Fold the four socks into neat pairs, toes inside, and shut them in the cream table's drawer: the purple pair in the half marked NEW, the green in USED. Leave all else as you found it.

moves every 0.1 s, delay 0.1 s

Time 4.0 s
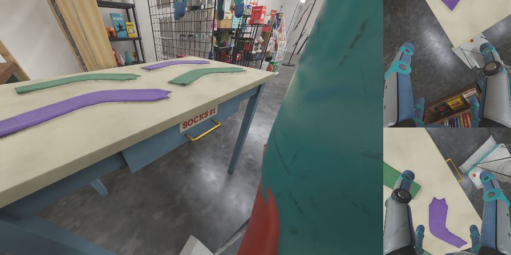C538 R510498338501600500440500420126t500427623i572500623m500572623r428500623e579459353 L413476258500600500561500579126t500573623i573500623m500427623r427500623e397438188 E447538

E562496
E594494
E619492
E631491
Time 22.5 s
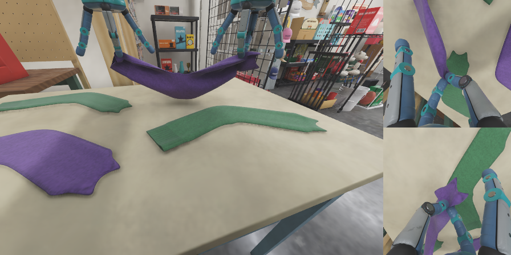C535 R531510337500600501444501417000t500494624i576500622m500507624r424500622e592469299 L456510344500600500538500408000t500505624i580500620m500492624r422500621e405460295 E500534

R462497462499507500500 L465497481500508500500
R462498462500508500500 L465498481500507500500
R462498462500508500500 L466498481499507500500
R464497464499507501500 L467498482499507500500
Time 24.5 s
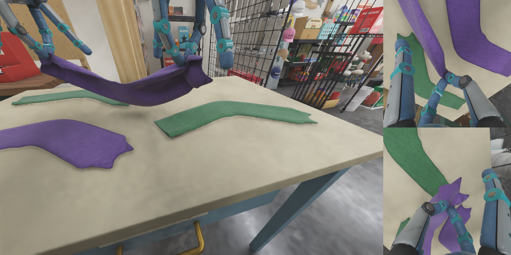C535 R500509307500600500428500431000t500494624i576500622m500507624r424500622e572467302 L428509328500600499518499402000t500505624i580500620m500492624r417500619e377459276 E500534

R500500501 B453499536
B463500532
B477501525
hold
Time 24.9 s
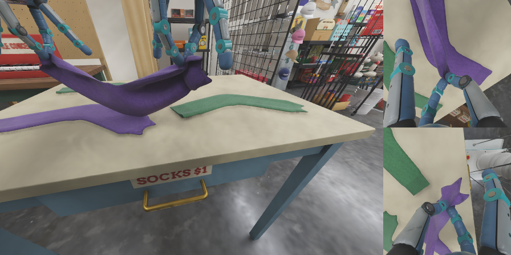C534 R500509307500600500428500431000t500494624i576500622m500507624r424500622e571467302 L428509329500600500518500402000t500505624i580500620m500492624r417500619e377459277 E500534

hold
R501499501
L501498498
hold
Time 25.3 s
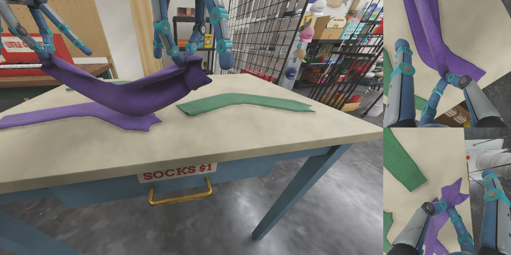C535 R500509307500600499428500431000t500494624i576500622m500507624r424500622e572467301 L428509329500600499518499402000t500505624i580500620m500492624r417500619e377459276 E500534

hold
hold
hold
hold
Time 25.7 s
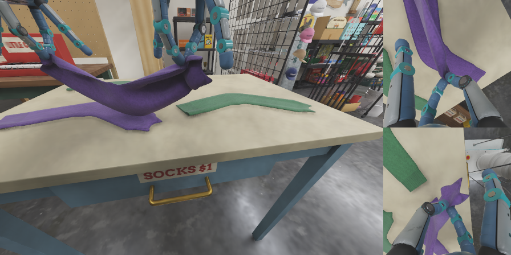C535 R500509307500600499428500431000t500494624i576500622m500507624r424500622e572467301 L428509329500600499518499402000t500505624i580500620m500492624r417500619e377459276 E500534

B500500500
B504500505
B515500519
B528501533
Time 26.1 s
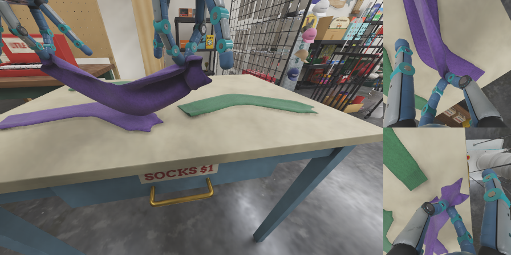C534 R500509307500600500428500431000t500494624i576500622m500507624r424500622e571467302 L428509329500600500518500402000t500505624i580500620m500492624r417500619e377459277 E500534

R498500502 L498501502 B538502542
B545502550
B548504551
L499499500 B545506544
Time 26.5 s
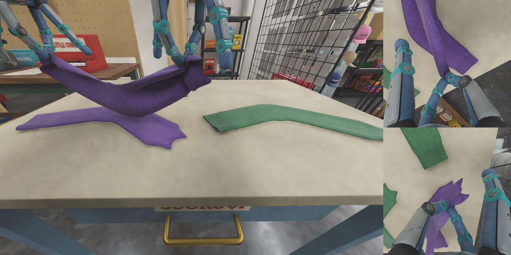C535 R500509307500600500428500431000t500494624i576500622m500507624r424500622e573467297 L428509329500600499518499402000t500505624i581500620m500492624r417500619e379459277 E500534

B536507530
B524508509
R502497496 L502497496 B511510489
hold
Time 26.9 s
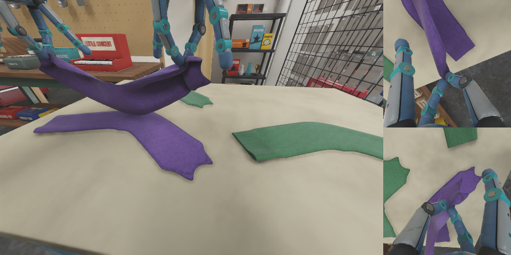C535 R500509307500600499428500431000t500494624i576500622m500507624r424500622e571467301 L427510329500600499518499402000t500505624i581500620m500492624r417500619e377459275 E500534

R501498498
hold
L499499500
hold
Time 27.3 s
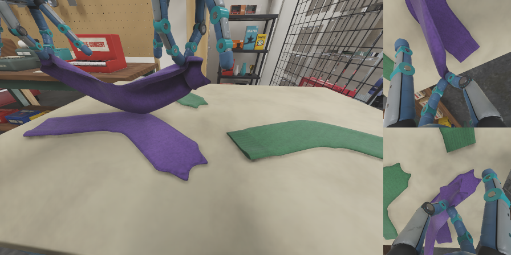C535 R500509307500600500428500431000t500494624i576500622m500507624r424500622e572467302 L428509329500600499518499402000t500505624i581500620m500492624r417500619e378459276 E500534

hold
hold
hold
hold
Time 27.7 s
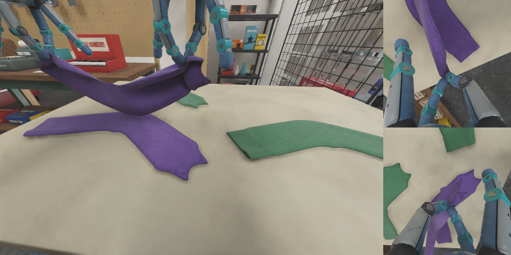C535 R500509307500600500428500431000t500494624i576500622m500507624r424500622e572467301 L428509329500600499518499402000t500505624i581500620m500492624r417500619e378459276 E500534

B500500500
hold
hold
R500501499 L500500499
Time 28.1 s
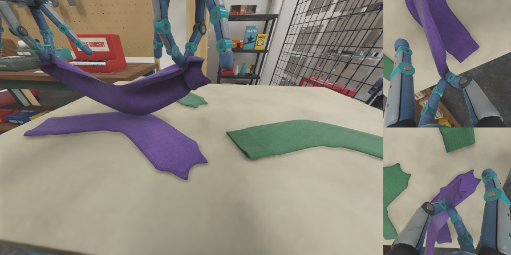C535 R500509307500600500428500431000t500494624i576500622m500508624r424500622e572467302 L428509329500600499518499402000t500505624i581500620m500492624r417500619e378459277 E500534

R499510498 L499510498
R499520495 L499520496
R498528493501501500500 L498528495
R497532491 L497531493501501500500
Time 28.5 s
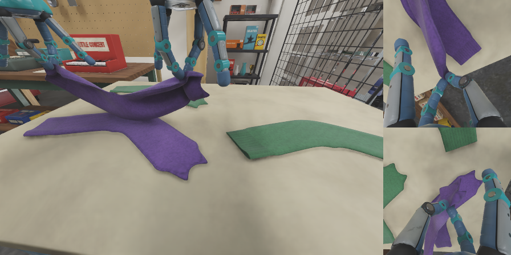C535 R500515306500600500428500431000t500494624i576500622m500508624r424500622e572470302 L428516328500600499518499402000t500505624i581500620m500492624r417500619e377461276 E500534

R495530486 L495530486
R493526479 L493526479
R492524474 L492524474
R492523474 L492523473
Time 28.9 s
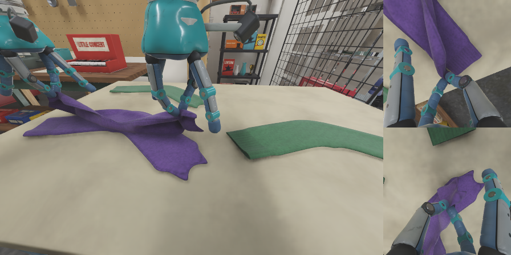C535 R497530297500600500427500431000t500494624i576500622m500508624r424500622e569479301 L425530320500600500517500402000t500505624i581500620m500492624r417500619e371467271 E500534

R492522476 L492521476
R493520479 L493519479
R495516484 L495516484
R497512489 L497512489
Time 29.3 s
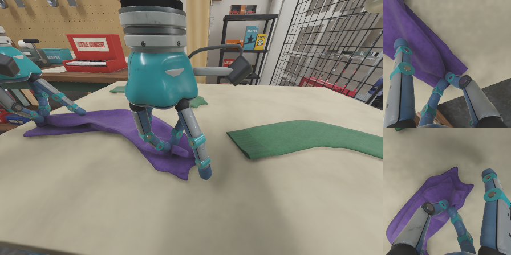C535 R494539288500600500427500431000t500494624i576500622m500508624r424500622e566485300 L422540311500600500517500401000t500505624i581500620m500492624r417500619e367469265 E500534

R498506494 L498506495
hold
L500499499
hold
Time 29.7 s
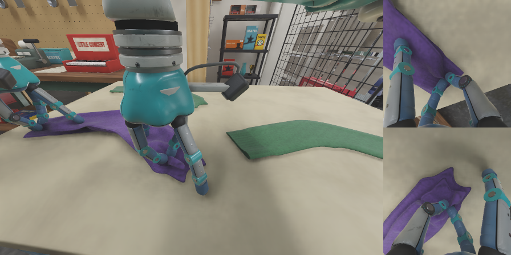C535 R493541287500600500427500431000t500494624i576500622m500508624r424500622e565486300 L421541310500600500517500401000t500505624i581500620m500492624r417500619e367470264 E500534

Rt500516490 Li504500498m500522486
Rt500507494i505500497m500487491r495500497 Lt500493494i507500496m500512491r496500497
Rt500490498i514500492m500506497r486500492 Lt500510498i511500492m500494497r493500495
Rt500479499i515500491m500520499r485500491 Lt500521499i507500495m500481500r488500491
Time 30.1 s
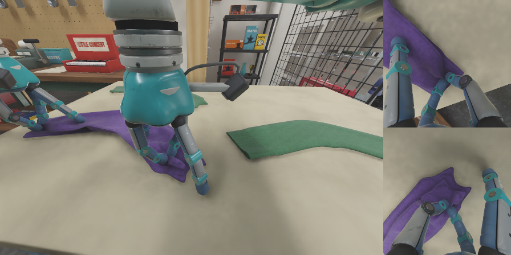C535 R493541287500600500427500431001t500493623i580500620m500507623r420500620e565486300 L421541309500600500517500402001t500506623i586500617m500492622r416500618e367470264 E500534

Rt500477500m500523500 Lt500524500i510500491m500478501
Ri510500492r490500492
Rt500493500m500509501 Lt500507500m500491501
Ri506500495 Lr497500497
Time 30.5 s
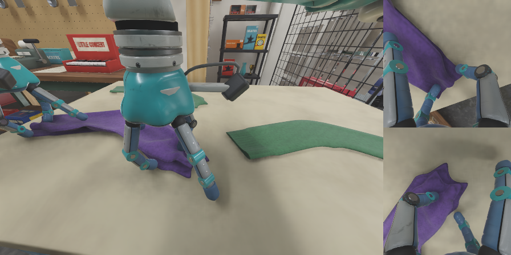C535 R493541287500600500427500431042t500472623i592500612m500527623r408500612e565486300 L421541309500600500517500402042t500529623i592500612m500473623r406500610e367470264 E500534

R500497500t500504500m500496500r497500498 L500497499t500495500m500505500r498500498
R501490500 L500490500
R501482503t500504500m500495500 L501481503t500495500m500506500
R501479513500501500500t500504500m500496500 L502477514t500495500m500505500
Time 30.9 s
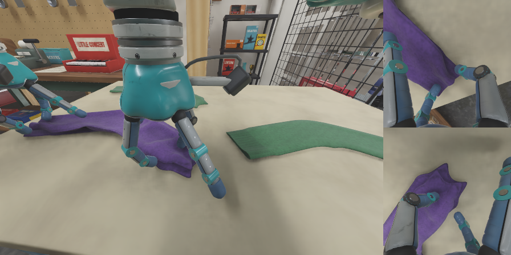C535 R494539287500600500427500431038t500474623i597500608m500525623r403500608e565485300 L421539310500600500517500401036t500525623i592500612m500476623r405500610e367469264 E500534

R503480525t500504500m500496500 L503478527500501500500t500498500m500504499
R504485536500502500500t500504500m500496500 L505485538t500493498i502500498m500510496r500500499e515499523
R505491542t500503499i499500501m500495498 L506491544500502500500t500498499i504500497m500504498r498500498e520500527
R505493544500502500500t500502500m500498500 L506493546500502500500t500493497i502500498m500509496r500500499e524504529
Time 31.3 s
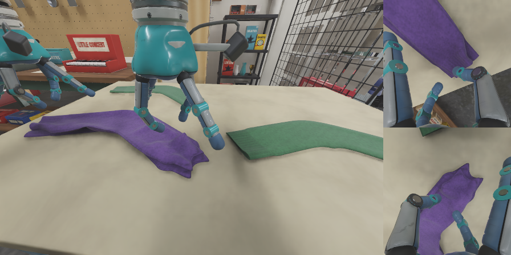C535 R495532300500600500426500433029t500479623i597500608m500521623r404500608e567480301 L423532323500600500516500401024t500520622i592500612m500482622r406500611e371468270 E500534

R505494544500502500500t500504499i498500501m500494498r501500501 L505494546500502500500t500501501i504500496m500496502r498500498
R505493545501502500500t500500501i500500499m500501501r500500499 L505493547501502500500
R506493544501502500500t500504499i499500501m500494498r501500501 L506493546501502500500i502500498r496500496
R506494543500502500500t500498501i502500499m500503501r500500499 L506494546
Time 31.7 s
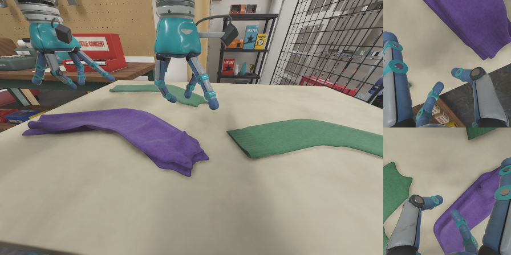C535 R497528323500600500424500436023t500481623i595500609m500518622r405500610e567476301 L426528347500600499512499401025t500520623i592500612m500481623r408500612e386469286 E500534

R505494543500502500500i501500500r498500498 L505494545501501500500
R504494539501502500500 L504494542501502500500i502500498
R504495535m500502501r498500498 L504494538
R504495529501501500500 L504495532
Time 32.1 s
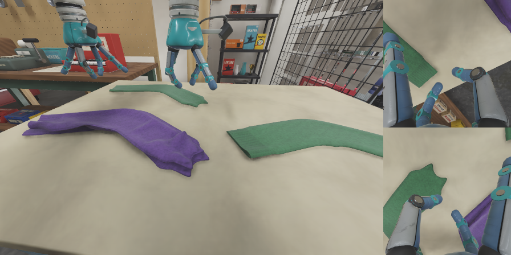C535 R499527339500600499422500437026t500480623i597500608m500520623r406500610e562474301 L428527363501600499510499401026t500520623i590500613m500480623r408500612e400470294 E500534

R503496522 L503496524501501501500i504500497
R501497512 L501497513
hold
Rr498500498 Li503500497
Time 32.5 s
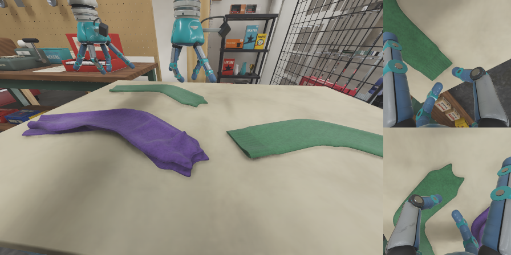C535 R500526347500600500422500438027t500480623i596500609m500520623r407500611e555473300 L429526372500600499509499400026t500520623i592500612m500480623r408500612e418471300 E500534

Li503500497
R500499500500501500500 Li503500497
Rr498500498 Li502500498
R501505498 L500505500
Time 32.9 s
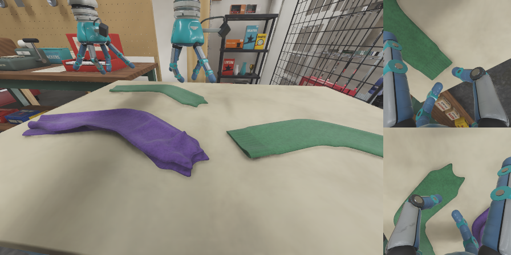C535 R500526347500600500421500439027t500480623i596500609m500520623r407500612e555473300 L429526372500600500509500400026t500520623i593500612m500480623r408500612e418471300 E500534

R503516497 L502517502501500500500
R504525497r498500498 L504526504502500500500i502500498
R503528497 L503529503i502500498
R501525498r498500498 L502526501i502500498
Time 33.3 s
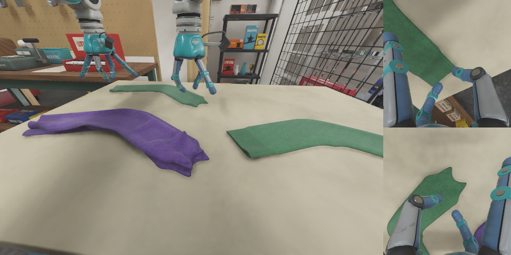C535 R501534346500600500421500439027t500480623i596500609m500520623r409500613e556477300 L430534374500600501509501400026t500520623i591500613m500480623r408500612e421475301 E500534

R500518498 L502519500501500500500
R500511499 L501511500
L500504499
Le503500500
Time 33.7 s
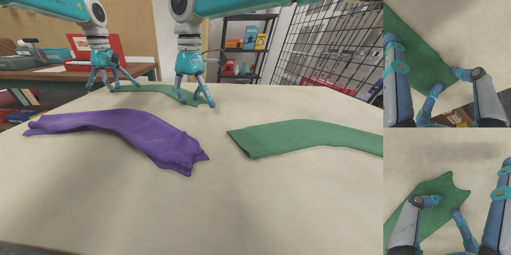C535 R501542346500600500421500439027t500480623i596500609m500520623r410500614e556481300 L431542374500600502509502400026t500520623i590500614m500480623r408500612e425480301 E500534

hold
hold
Lm500499501
hold
hold
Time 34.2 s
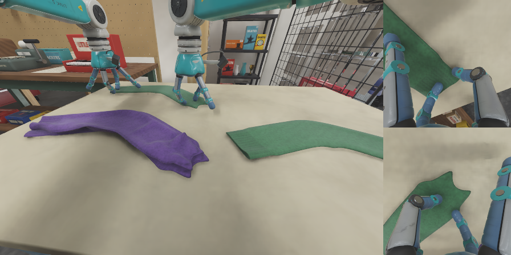C535 R501542346500600500421500439027t500480623i596500609m500520623r410500614e556482299 L431543374500600502509502400026t500520623i590500614m500480623r408500612e426480301 E500534

L499500499m500498501
hold
Rt500502500m500498500r494500495 L500501499t500498500i506500495m500501501
Rt500505500m500495500 Lt500495500m500504500
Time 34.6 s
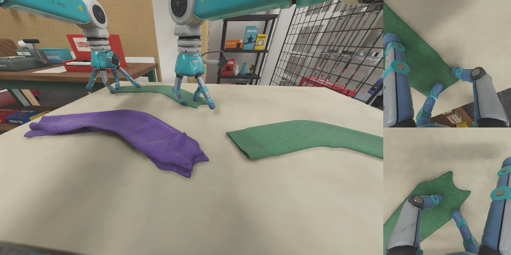C535 R501542346500600500421500439027t500480623i596500609m500520623r410500614e556482299 L430543374500600502509502400026t500520623i590500614m500481623r408500612e426480301 E500534

R500501499 Li506500495
Rt500504500m500496500 Lt500495500m500504500
Rt500504500m500496500 Lt500495500m500504501
Rt500504500m500496500 L500500499t500495500
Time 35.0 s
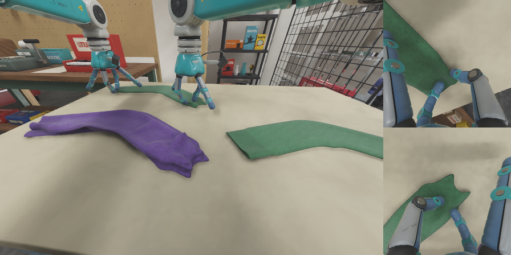C535 R501543346500600500421500439017t500485623i596500609m500515623r404500609e556482299 L430543374500600502509502400016t500515623i596500609m500485622r408500612e426481301 E500534

Rt500504500m500496500 Lt500495500m500504501
Rt500504501m500496501 Lt500495500m500504500
Rt500503501m500496501 L500501498t500495500m500505500
Rt500504501m500496501 Lt500495500m500505500
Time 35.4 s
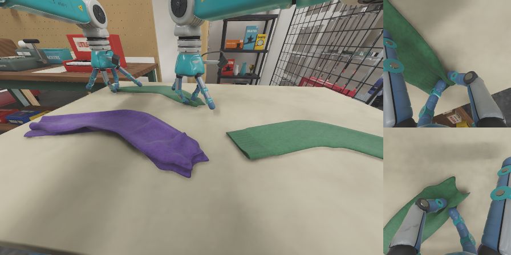C535 R501543346500600500421500439007t500491623i596500609m500511623r404500609e556482299 L430543374500600502509502400006t500509623i596500609m500489623r408500612e426480301 E500534

Rt500504500m500495500 Lt500495500
R501500500t500505500m500495500 Lt500494499
Rt500505500m500494501 L500501499t500493499m500499500
Rt500506499m500496500 Lt500493499
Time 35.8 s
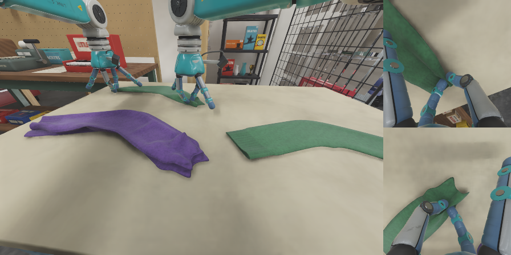C535 R501542346500600500421500439001t500493624i596500609m500508624r404500609e556482299 L430543374500600502509502400001t500506624i596500609m500491624r408500612e425480301 E500534

Rt500506497m500491496 Lt500493496i499500500m500509496r497500497
Rt500514492i498500502m500482489r502500502 L500501500t500489492i497500503m500518491r499500499
R500501500t500518488i495500505m500475483r505500504 Lt500485489i495500504m500524486r502500502
Ri493500505r507500506 Li495500504r504500503
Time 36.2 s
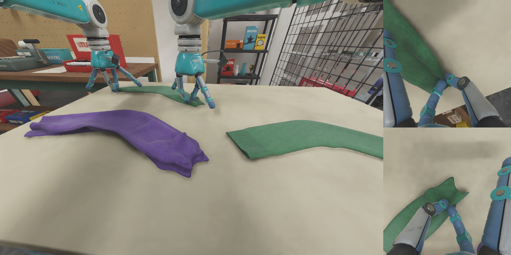C535 R501542346500600500421500438000t500494625i596500609m500507625r405500609e556482299 L430543374500600502509502400000t500505624i595500610m500491623r408500613e426480301 E500534

Rt500518489i494500505 Li495500504r504500503
Ri495500504r505500504 Li495500504r504500503
Ri494500504r505500504 Li494500504r504500503
hold
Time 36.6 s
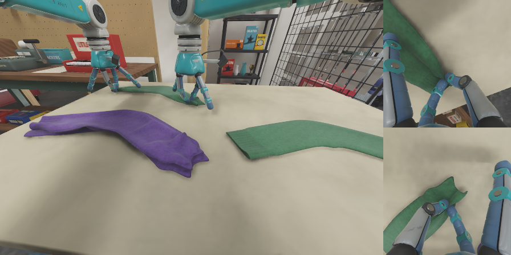C535 R501542346500600500421500439000t500494625i589500615m500507625r411500615e556482299 L430543374500600502509502400000t500505624i589500614m500492623r413500616e426480301 E500534

Rr503500502 Li494500504
R500497498i495500503 L500496498i494500503
R500487497i494500503 L499486496i494500503
R499474494r502500501 L498473494
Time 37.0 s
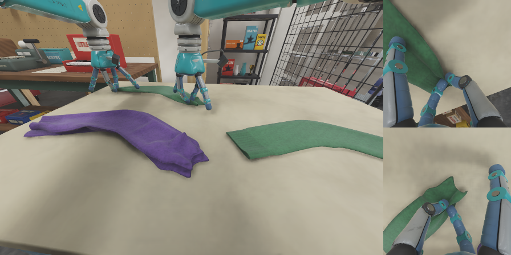C535 R501542346500600500421500439000t500494625i584500618m500507625r415500617e556481299 L431542374500600502509502400000t500505624i583500618m500492623r415500618e425480301 E500534

R497462489 L498460489i495500502
R497455485i496500502r502500501 L498453484i496500502
R496451482r503500502 L496450480
R501454479500499500500 L502454478
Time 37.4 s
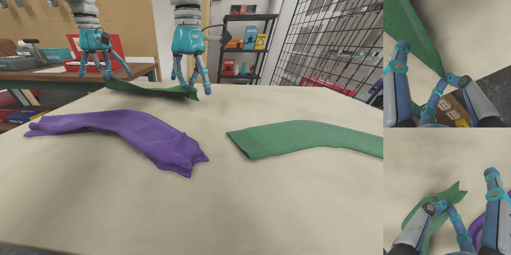C535 R500525341500600500421500439000t500494625i577500621m500507625r417500619e561471301 L429525369500600502509502400000t500505624i577500621m500492623r416500618e407469297 E500534

R516462479500498500500 L516463475499499499500
R533474482500498500500r501500500 L531475475499498500500
R544487485499497500500r499500499 L542488477499497500500
R550496487499496500500r499500499 L548495478499496500500
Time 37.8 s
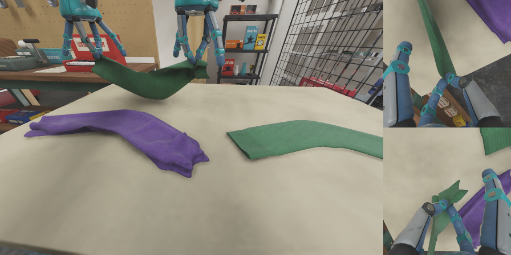C535 R507511334500600501422501437000t500494625i576500622m500507625r419500620e572466301 L436512360500600502511502401000t500505624i575500622m500492623r416500618e402463295 E500534

R552498488500496500500r502500501 L550498478499496500500
R552497488500496500500 L550498478500497500500
R551498488499496499500 L550498478500497499500
R551498489499496499500r502500501 L550498479500496499500
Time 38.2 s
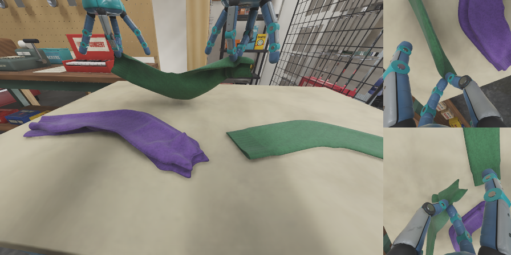C535 R529510329500600501426500432000t500494625i575500622m500507625r420500620e595466298 L457511350500600501516501401000t500505624i575500622m500492623r416500618e408462297 E500534

R551497489500496500500 L550498479499496500500
R552497488500496500500 L550498478499496500500
R552498488500497500500r501500500 L550498478500496500500
R551498488500497500500 L549498479500497499500
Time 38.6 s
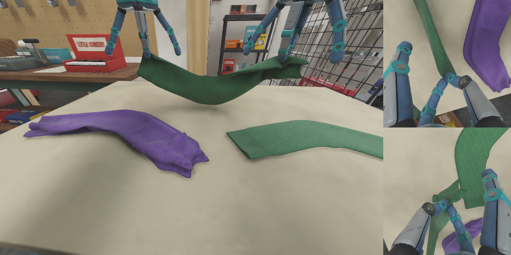C535 R555510323500600500431500428000t500494625i575500622m500507625r422500621e620466285 L482510340500600501523501403000t500505624i575500622m500492623r416500618e423462300 E500534

R551498488500496500500r501500500 L549498479500497499500
R552497488500496499500r502500501 L550498478500496500500
R552497488500496499500 L550497478500496500500
R550497488500496500500 L548498479500497500500
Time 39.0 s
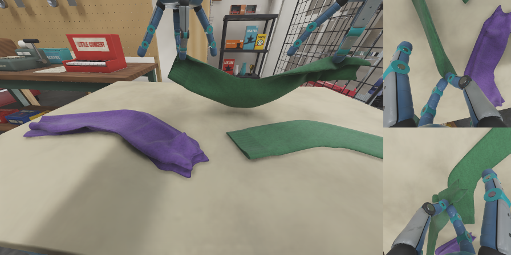C535 R575509319500600501434501424000t500494625i575500622m500507625r423500621e631465274 L501510332500600501528501404000t500505624i575500622m500492623r416500618e435461301 E500534

R547498489500497500500 L545498481500497500500
R541498491500497499500 L540498483500497499500
R534498492 L533498485500498499500
R524497494500498500500 L523498489500498500500
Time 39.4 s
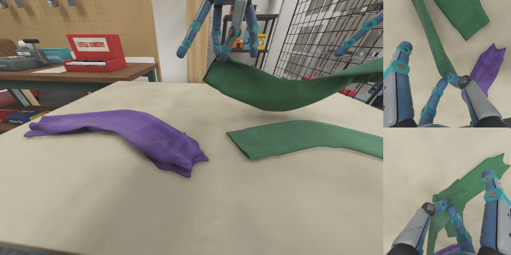C535 R597509314501600501439501421000t500494625i575500622m500507625r425500622e643461256 L523510323500600500533500405000t500505624i575500622m500492623r416500618e455460298 E500534

R512498497 L511499494
hold
hold
hold
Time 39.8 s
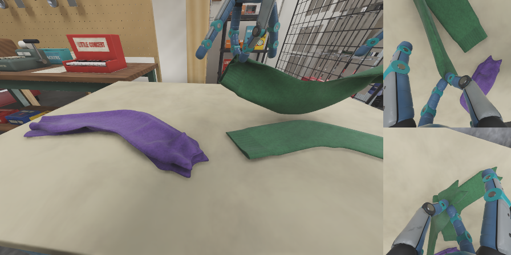C535 R602509313500600501440501420000t500494625i575500622m500507625r425500622e644460254 L527510321500600500534500406000t500505624i575500622m500492623r416500618e459460297 E500534

hold
B498500495
B492500483
B486500470
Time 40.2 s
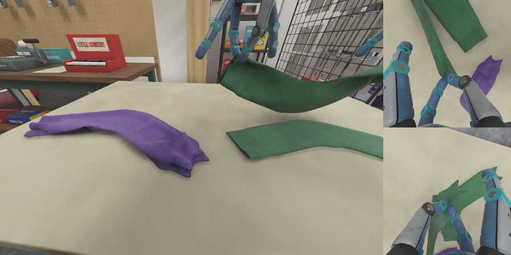C535 R602509313500600500440500420000t500494625i575500622m500507625r425500622e644460254 L527510321500600500534500406000t500505624i575500622m500492623r416500618e458460297 E500534

R501497495 L502497496 B485499468
B490498477
hold
L499500503
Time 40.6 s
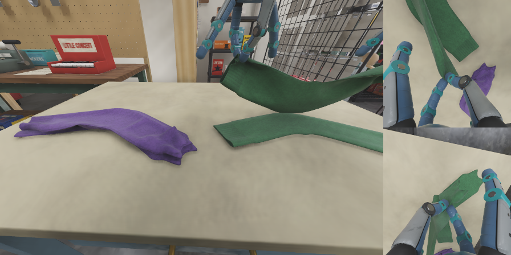C534 R602509313500600501440501420000t500494625i575500622m500507625r425500622e644461254 L527510321500600500534500406000t500505624i575500622m500492623r416500618e459460298 E500534

hold
hold
R500498499
hold
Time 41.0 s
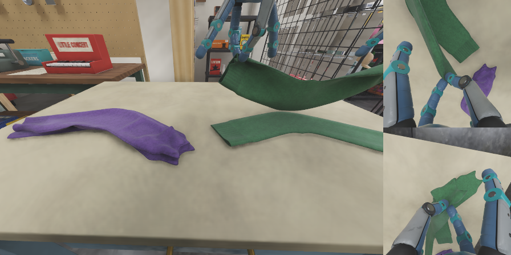C534 R602509313500600501440501420000t500494625i575500622m500507625r425500622e644460254 L527510321500600500534500406000t500505624i575500622m500492623r416500618e459460297 E500534

hold
hold
B500500500
hold
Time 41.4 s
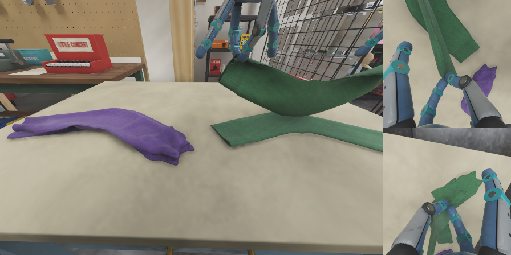C535 R602509313500600500440501420000t500494625i575500622m500507625r425500622e644460254 L527510321500600500534500406000t500505624i575500622m500492623r416500618e459460297 E500534

hold
hold
R500510496 L500509497
R499521493 L499521495
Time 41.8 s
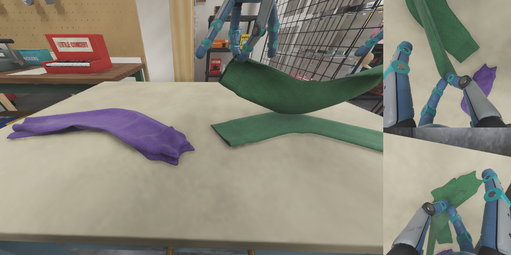C535 R602509313500600501440501420000t500494625i575500622m500507625r425500622e644461254 L527510321500600500534500406000t500505624i575500622m500492623r416500618e458461297 E500534

R499529491500501500500 L499529492
R498531489 L499532490
R498530483 L498530484
R497527477 L497527478500501500500
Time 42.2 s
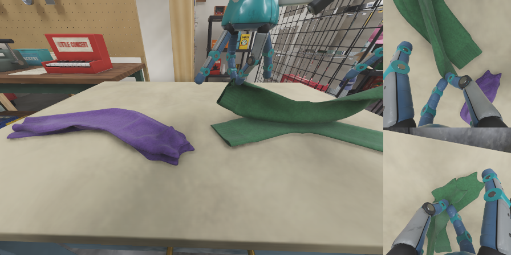C535 R601521310500600500439500420000t500494625i575500622m500507625r425500622e645463252 L527522318500600500534500406000t500505624i575500622m500492623r416500618e457466298 E500534

R496524473 L495524474
R496522473 L495522472
R496522475 L496521474
R497520478 L497520478
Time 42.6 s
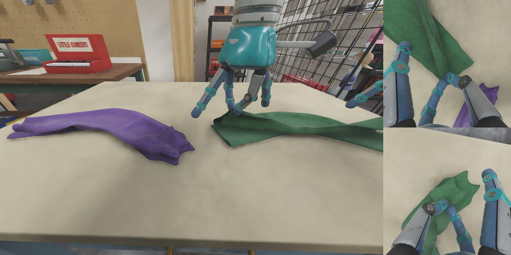C535 R600532299500600500439500421000t500494625i575500622m500507625r425500622e647464246 L525533307500600500533500406000t500505624i575500622m500492623r416500618e453472300 E500534

R497516484 L498516484
R498512489 L498513489
R499506494 L499506494
R500501497
